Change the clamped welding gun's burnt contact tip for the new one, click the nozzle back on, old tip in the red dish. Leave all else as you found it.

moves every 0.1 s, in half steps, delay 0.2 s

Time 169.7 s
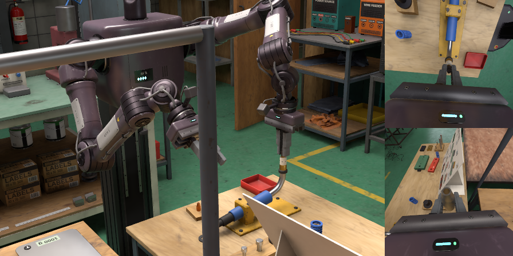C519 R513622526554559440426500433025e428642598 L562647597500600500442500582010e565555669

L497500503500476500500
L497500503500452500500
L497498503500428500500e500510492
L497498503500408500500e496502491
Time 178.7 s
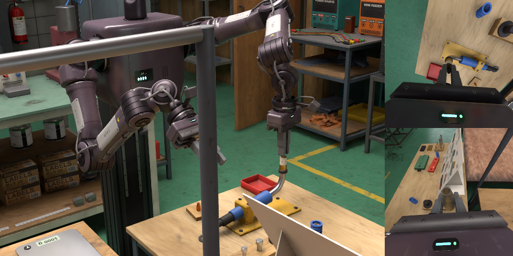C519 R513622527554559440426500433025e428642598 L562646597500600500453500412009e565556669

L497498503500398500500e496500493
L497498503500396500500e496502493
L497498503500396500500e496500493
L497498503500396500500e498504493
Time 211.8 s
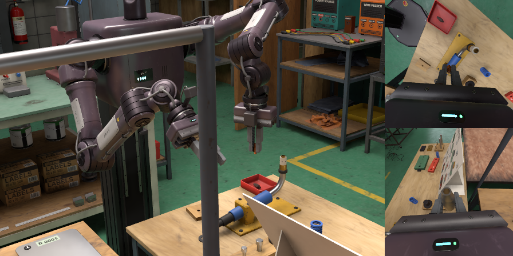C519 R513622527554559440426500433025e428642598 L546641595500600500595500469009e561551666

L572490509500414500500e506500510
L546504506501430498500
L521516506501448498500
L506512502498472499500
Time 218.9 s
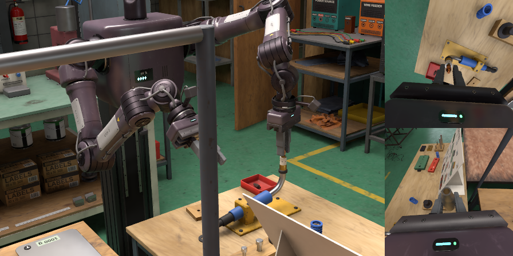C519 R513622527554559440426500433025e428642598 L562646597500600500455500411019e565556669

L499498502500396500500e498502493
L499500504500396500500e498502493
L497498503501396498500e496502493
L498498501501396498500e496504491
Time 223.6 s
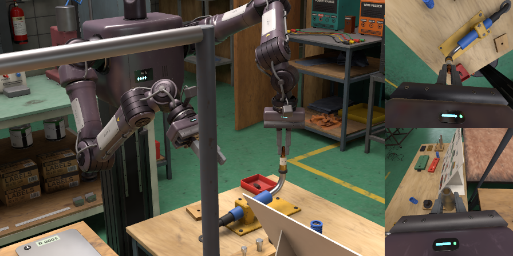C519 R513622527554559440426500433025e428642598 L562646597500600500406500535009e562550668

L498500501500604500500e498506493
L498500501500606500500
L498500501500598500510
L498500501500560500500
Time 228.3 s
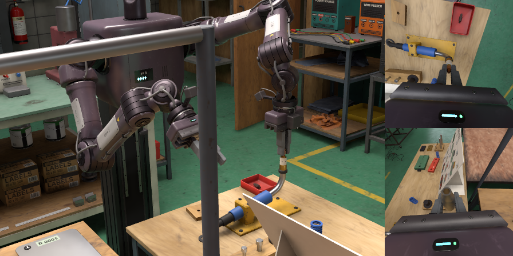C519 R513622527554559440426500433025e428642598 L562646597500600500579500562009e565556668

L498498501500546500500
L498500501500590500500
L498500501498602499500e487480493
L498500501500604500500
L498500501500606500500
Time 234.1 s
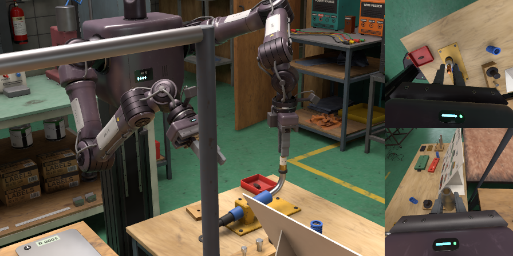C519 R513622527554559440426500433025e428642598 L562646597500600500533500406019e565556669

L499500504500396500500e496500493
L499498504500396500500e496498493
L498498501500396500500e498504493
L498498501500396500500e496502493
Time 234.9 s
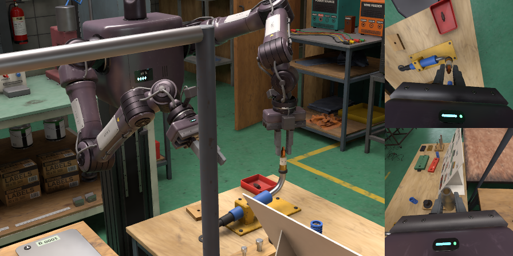C519 R513622527554559440426500433025e428642598 L562646597500600500593500537019e565556668

L499500504500480500500
hold
L498498501500500500480
L498498501
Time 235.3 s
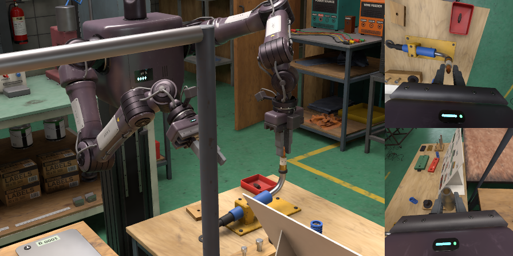C519 R513622527554559440426500433025e428642598 L562646597500600500580500560019e565558669

hold
hold
hold
hold
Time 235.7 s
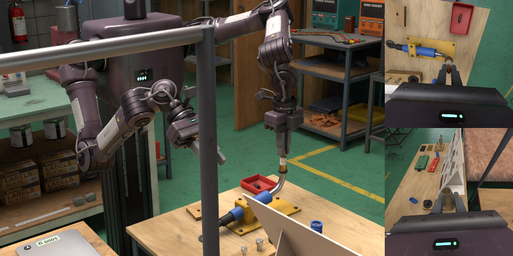C519 R513622527554559440426500433025e428642598 L562646597500600501580500560010e565558669

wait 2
L499498502500544500500e491488494
L499498502500590500500
L499498502500604500500
L499498502500604500500e486478492
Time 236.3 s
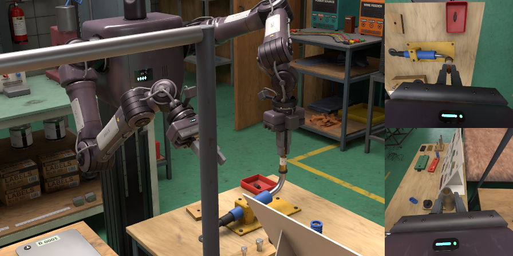C519 R513622527554559440426500433025e428642598 L562646597500600501595500530009e564555668

L499498502500604500500
L499498502500604500500
L499498502500604500500e495498495
L499498504500604500500e501508496
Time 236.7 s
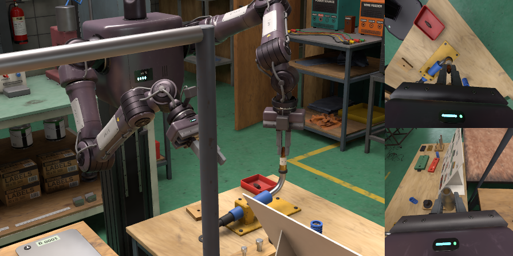C519 R513622527554559440426500433025e428642598 L562646597500600500588500452009e562551668

L499498504500604500500
L497498503500604500500e496500493
L497498503500604500500
L497498503500604500500e498504493
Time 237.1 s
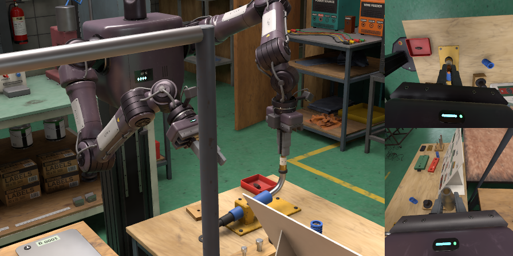C519 R513622526554559440426500433025e428642598 L562646597500600500536500407009e562551668

L497498503500604500500e502512492
L499498504502604501500
L499498504502604501500e498506491
L499498504500602500500
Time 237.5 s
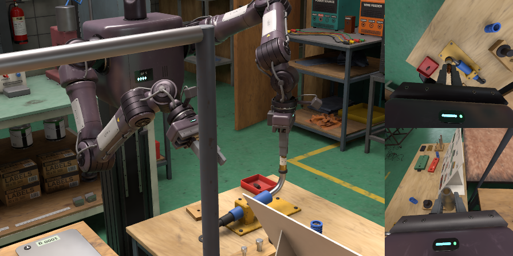C519 R513622527554559440426500433025e428642598 L562647597500600500449500414009e562550668

L499498504500602500500e498504493
L499498504502604501500
L499498504502604501500e496504491
L499498504500604500500e502510494
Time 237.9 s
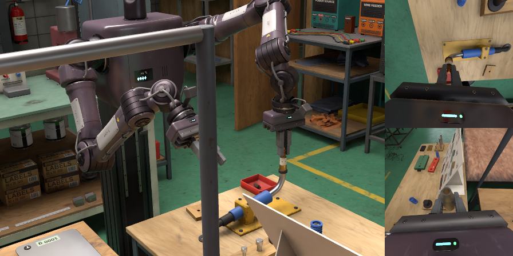C519 R513622527554559440426500433025e428642598 L562647596500600500403500476009e562550668

L499498504500604500500
L499498504500604500500e498504493
L499498504500604500500
L499498504500604500500e496504491
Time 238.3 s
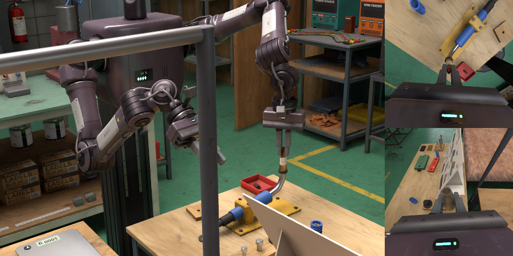C519 R513622526554559440426500433025e428642598 L562647596500600500415500553009e562551668

L499498504501606498500
L499498504500598500510
L499498504500558500500
L501498504501520498500
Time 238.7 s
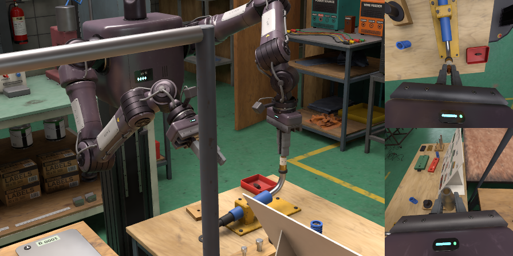C519 R513622527554559440426500433025e428642598 L562647597500600500478500598009e561549668

hold
hold
hold
hold
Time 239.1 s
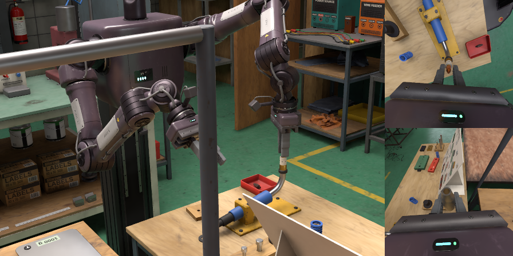C519 R513622527554559440426500433025e428642598 L562647597500600500487500599019e560548668

hold
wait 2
L498498501500454500500
L498498501500410500500
L499500502500398500500
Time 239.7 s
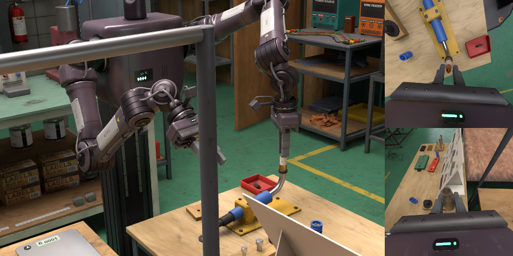C519 R513622527554559440426500433025e428642598 L562647597500600500481500598019e561549668

L498500501500396500500
L497500503500396500500
L499498504500396500500
L499498502500396500500e503516495
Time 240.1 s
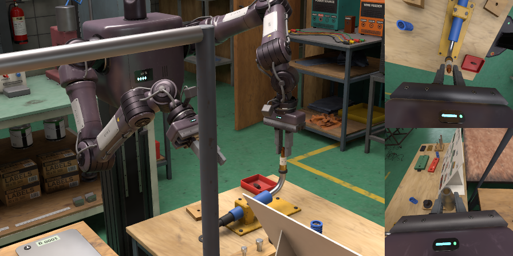C519 R513622527554559440426500433025e428642598 L562647597500600501417500556019e564555668

L498498501501396498500e499506496
L498498501499396498500e496500493
L497500503500396500500e497500495
L497498503500396500500e497500495
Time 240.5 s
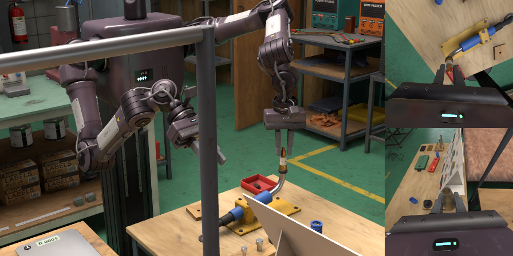C519 R513622527554559440426500433025e428642598 L562647597500600500402500479019e565556668

L499498502500396500500e498504493
L499498502500396500500e498504493
L498500501500396500500e498504493
L498500501501396498500e496500493
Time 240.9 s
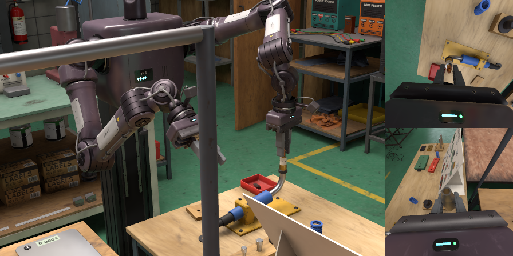C519 R513622527554559440426500433025e428642598 L562647597500600500439500421019e565556668

L497498503501396498500e497502495
L497498503500396500500e497502495
L499498502500394500500e497502495
L499498502500394500500e497500495
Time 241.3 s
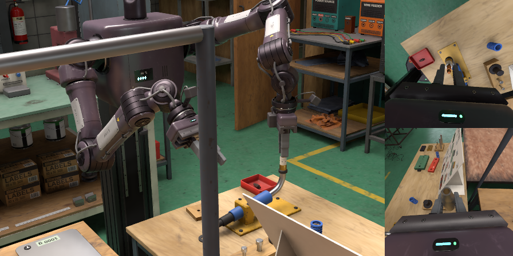C519 R513622527554559440426500433025e428642598 L562647597500600500525500403019e565556668

L498498501500396500500e498504493
L498498501500396500500e500508494
L499498502501396498500e498504493
L499500504501396498500e498504493
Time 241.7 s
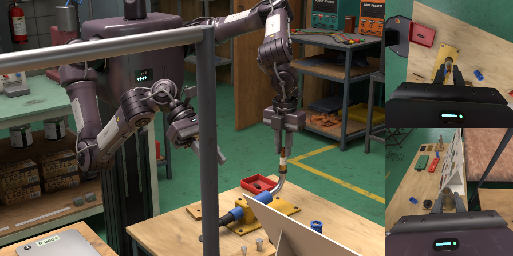C519 R513622527554559440426500433025e428642598 L562647597500600500587500451019e565557668

L497500503500396500500e497502495
L498500501500394500500e497504495
L499498502498402499500e497500495
L499498502500440500500
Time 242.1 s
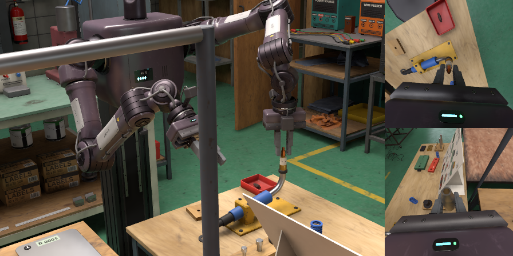C519 R513622527554559440426500433025e428642598 L562647597500600501596500529019e565557668

L497498503500480500500
hold
L499498502500500500480
L499498502
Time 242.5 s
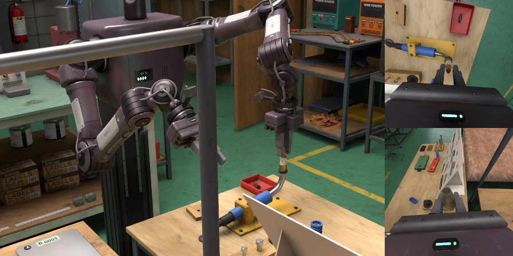C519 R513622527554559440426500433025e428642598 L562647597500600500579500562019e565557669

hold
hold
hold
hold
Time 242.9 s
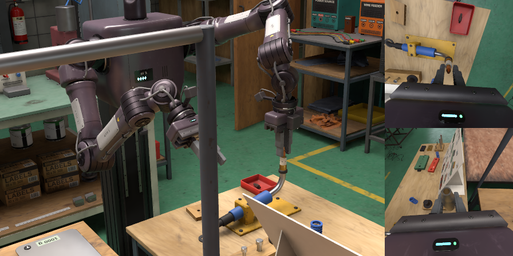C519 R513622527554559440426500433025e428642598 L562647597500600501579500562018e565557668

hold
hold
L499498504500544500500
L499498504500586500500e487480493
L499498502500598500500
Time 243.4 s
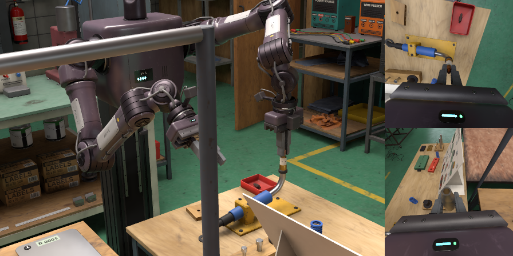C519 R513622527554559440426500433025e428642598 L562647597500600500579500562009e565557668

L499498502500600500500
L499498504500600500500
L499498504500600500500
L499498504500598500500e494496492
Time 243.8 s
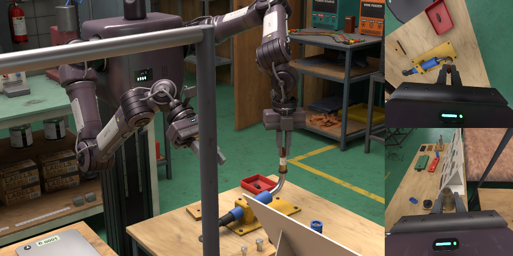C519 R513622527554559440426500433025e428642598 L562647597500600500599500486009e562551668

L499498504500598500500e500506494
L499498504500600500500e500510492
L499498504500600500500
L499498504500600500500e496502493
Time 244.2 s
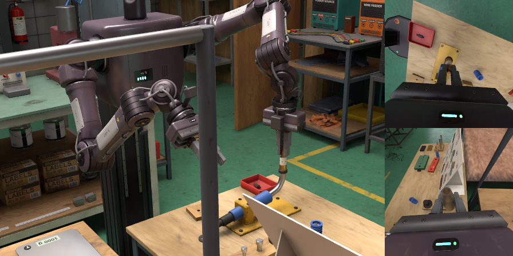C519 R513622526554559440426500433025e428642598 L562647597500600500561500421009e562551668

L499498504500600500500
L499498504500600500500e500508492
L499498504500600500500
L499498504502600501500e496504491
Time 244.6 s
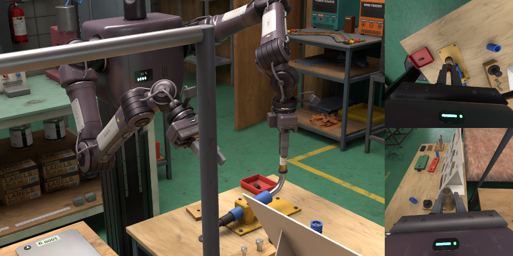C519 R513622526554559440426500433025e428642598 L562647597500600500489500401009e562551668

L499498504500600500500
L499498504500598500500e498504493
L499498504501598498500e498506491
L499498504500600500500e498506491
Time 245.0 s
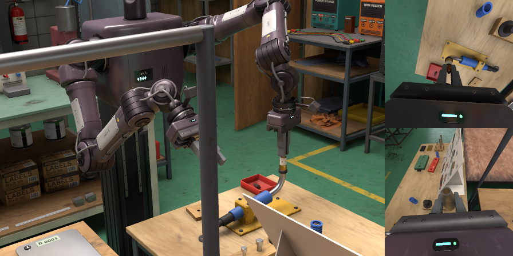C519 R513622526554559440426500433025e428642598 L562647597500600500423500437009e562550668

L499498504500600500500e498506491
L499498504500600500500e496504491
L499498504500598500500e496502491
L499498504500586500500e496504491
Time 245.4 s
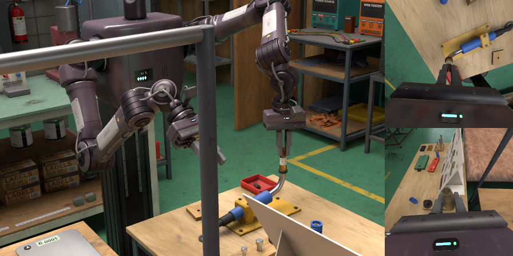C519 R513622527554559440426500433025e428642598 L562647597500600500400500498009e562551668

L499498504500572500500
L499498504500558500500e498508491
L499498504501544498500
L499496504500526500500
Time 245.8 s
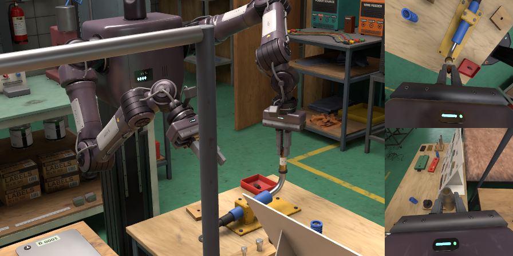C519 R513622527554559440426500433025e428642598 L562647597500600500423500564010e562551668

L498492501
hold
hold
L498492501500502500516
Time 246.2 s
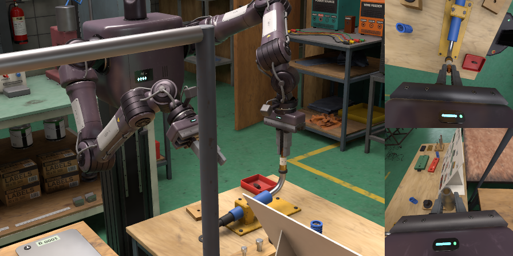C519 R513622526554559440426500433025e428642598 L562647597500600500433500575010e562551668

hold
hold
hold
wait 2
L499490504
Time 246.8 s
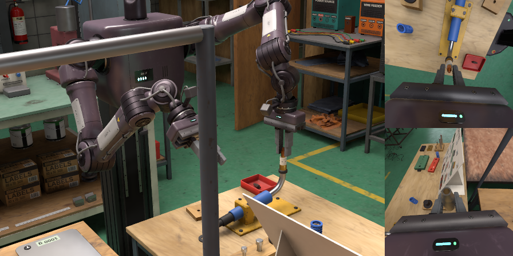C519 R513622527554559440426500433025e428642598 L562646596500600500434500575026e562550668

L499468504
L501454504499498498533
L504454509497496495500
R507498514500498500500 L512468518494492492500
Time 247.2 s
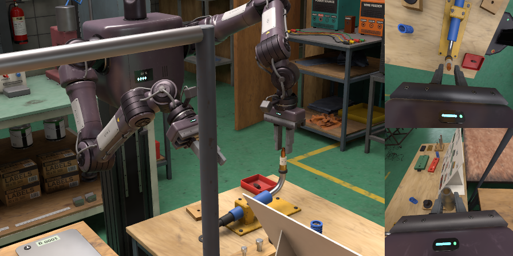C519 R513622526554559440426500433025e428642598 L562641597500600500434500575026e561547669

R522502533500494500500 L526484528487484486500
R540506552501488502500 L534494534482480483500
R552508568501484502500 L537498539480478482500
R560508578501484502500 L537498539478476482500
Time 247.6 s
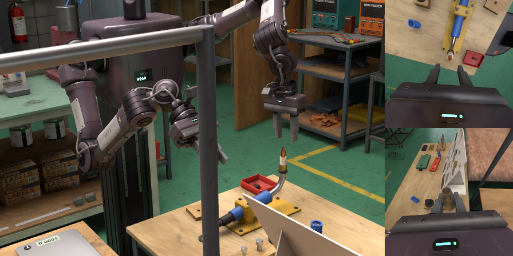C519 R516623531556559442428500431025e429643599 L566636601509599493428511568057e565545680

R560510580501482502500 L535496538476476481500
R560510580502482501500e523500514 L535496538476478481500e523524562
R561512580502482501500e519500513 L536496536475478483500e525536562
R561512580502480501500e517494505 L535496538475478485500e520536563
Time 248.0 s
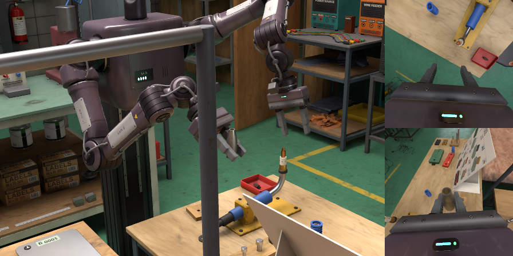C519 R530625548562561451438499422025e434643602 L575635609525594479420532551059e570548695

R560510580500480500500e518492496 L535494538475480485500e514536566
R560510580501482498500e518492494 L535494538473480485500e513548568
R560510580501482498500e518490494 L535494538473480485500e508552570
R560508580501480498500e520486495 L534494536473482487500e501552573
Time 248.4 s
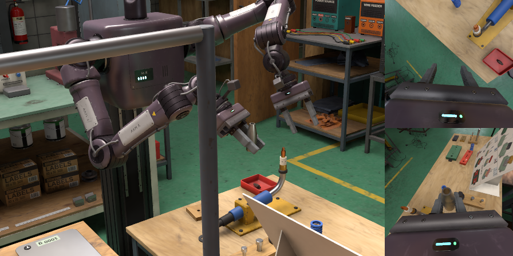C519 R544628566568562460450500414025e437642602 L584635617540585466418550529059e574558712

R560508580501482498500e522484494 L532494535472484488500e497558576
R558510577499482496500e525484492 L529494532474486489500e490556570
R557510575499482496500e524484494 L522494526479488492500
R544514559499484496500e518486494 L512494516487492494500
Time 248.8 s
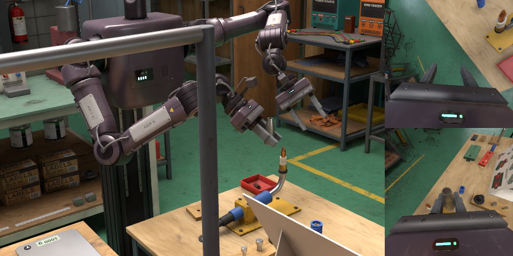C519 R559631584573561470462500407025e442639601 L592634626553572456421561506059e573570729

R525524538499486498500e502494492
R508526517499492498500
R499512504501496498500 L496498499
hold
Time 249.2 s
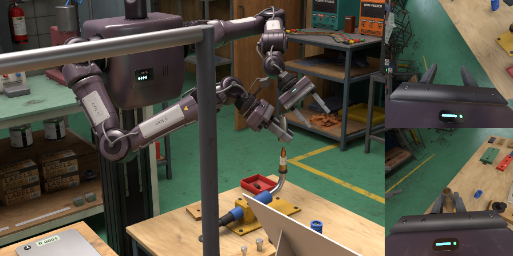C519 R568636595578559478473500404025e443637600 L595633629558567453423564497059e572573733

hold
hold
hold
hold
